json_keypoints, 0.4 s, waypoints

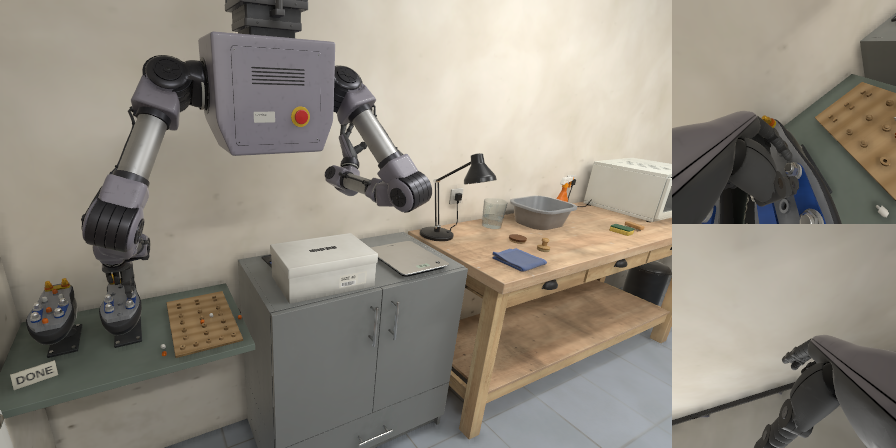R 236 -423 664, 2 -73 68, 82 40 41, 96, tips 15 -12 123, 26 105 124, 5 106 125, -16 106 122, -40 102 103. L 246 383 190, -1 -1 -100, -100 3 1, 12, tips 15 -28 124, 22 -65 125, 5 -44 74, -11 -40 66, -27 -37 59. Base. Camera -971 302 813, 83 -43 -34, -45 -89 3
{"right": {"points": [234.2, -335.3, 582.2, 189.0, -446.3, 640.5, 283.9, -399.5, 687.9], "thumb": [15.0, -12.1, 123.1], "index": [25.9, 105.4, 124.4], "middle": [5.0, 106.3, 125.3], "ring": [-16.1, 106.2, 121.7], "little": [-39.7, 102.0, 103.2]}, "left": {"points": [247.0, 384.9, 310.1, 230.1, 383.9, 190.3, 261.6, 383.1, 190.0], "thumb": [15.2, -27.9, 124.4], "index": [22.1, -65.1, 125.5], "middle": [5.0, -43.8, 73.8], "ring": [-11.3, -40.1, 66.1], "little": [-27.0, -37.5, 59.0]}, "base": [0.0, 0.0, 0.000]}

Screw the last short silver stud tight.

{"right": {"points": [234.4, -335.3, 582.3, 189.2, -446.3, 640.5, 284.1, -399.4, 688.0], "thumb": [15.0, -12.0, 123.1]}, "left": {"points": [243.2, 383.5, 309.9, 232.1, 372.3, 189.9, 254.7, 394.1, 189.9], "thumb": [15.3, -28.0, 124.4], "index": [22.2, -65.0, 125.5], "middle": [5.0, -44.0, 73.2], "ring": [-11.5, -40.1, 65.6], "little": [-27.4, -37.6, 58.4]}, "base": [0.0, -0.1, 0.000]}
